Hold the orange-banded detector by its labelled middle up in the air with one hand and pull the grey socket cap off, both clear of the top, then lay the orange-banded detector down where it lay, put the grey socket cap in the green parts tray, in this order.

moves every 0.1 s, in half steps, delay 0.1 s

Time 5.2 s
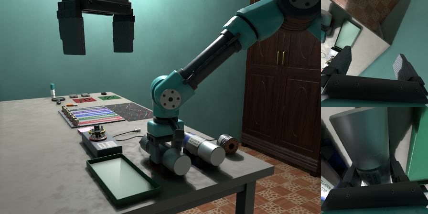C513 R504584437500600500412500452058 L476506363501600501443501418094

R502420494496492505500 L511540559515498482500
R507424488492484506500 L513550568517496480500
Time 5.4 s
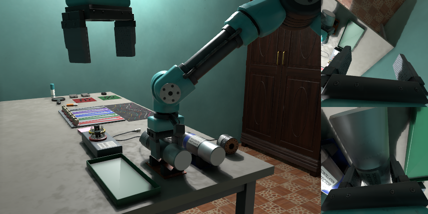C513 R504579437500600499413499451058 L477509367505600505444507417094

R513446482490476509500 L514550571518496478500
R515464479487472513500 L514552574519496477500
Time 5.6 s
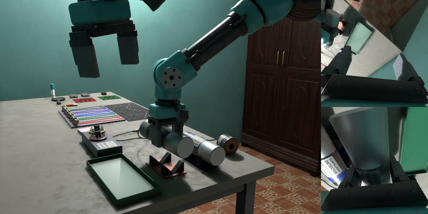C513 R505571436497600496416496446058 L479514375513599511446517417094

R515470479487472513500 L514552574519496477500
R514474480485472511500 L514550574519496477500
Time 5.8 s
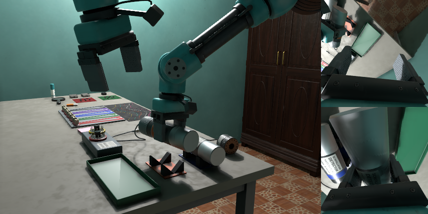C513 R507567433493599491422489438058 L480520383521596518449527418094

R514478480485472511500 L514550574521496478500
R517482480485472511500 L514550574521496478500
